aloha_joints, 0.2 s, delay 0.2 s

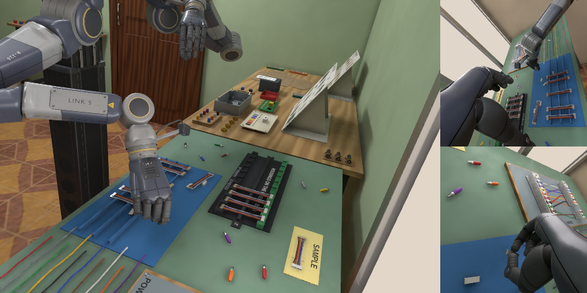R joints 89 63 -118 120 15 -80 90, 382 -342 40, 2 0 -100, 74 -68 1, 0, tips 17 36 106, 19 54 108, 7 44 64, -10 42 57, -21 42 52. L joints 46 75 -42 144 96 -84 27, 248 39 319, 10 -24 -97, -37 89 -26, 96, tips 15 12 123, 21 -106 124, 4 -106 125, -13 -107 122, -28 -104 102. Torso joints 581. Base. Camera 633 -815 490, -24 87 -44, 94 33 12
[0.810, 1.311, -0.740, 2.509, 1.671, -1.460, 0.472, 1.00, 0.015, 0.012, 0.123, 0.021, -0.106, 0.124, 0.004, -0.106, 0.125, -0.013, -0.107, 0.122, -0.028, -0.104, 0.102, 1.545, 1.104, -2.058, 2.096, 0.253, -1.389, 1.571, 0.00, 0.017, 0.036, 0.106, 0.019, 0.054, 0.108, 0.007, 0.044, 0.064, -0.010, 0.042, 0.057, -0.021, 0.042, 0.052, 0.581, 0.000, 0.000, 0.000]

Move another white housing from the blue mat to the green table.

[0.810, 1.310, -0.740, 2.512, 1.670, -1.460, 0.474, 1.00, 0.015, 0.012, 0.123, 0.021, -0.106, 0.124, 0.004, -0.106, 0.125, -0.013, -0.107, 0.122, -0.028, -0.104, 0.102, 1.007, 0.853, -1.645, 1.776, 0.242, -1.931, 1.937, 0.00, 0.018, 0.041, 0.104, 0.019, 0.049, 0.105, 0.007, 0.045, 0.064, -0.010, 0.042, 0.057, -0.022, 0.041, 0.051, 0.581, 0.000, 0.000, 0.000]
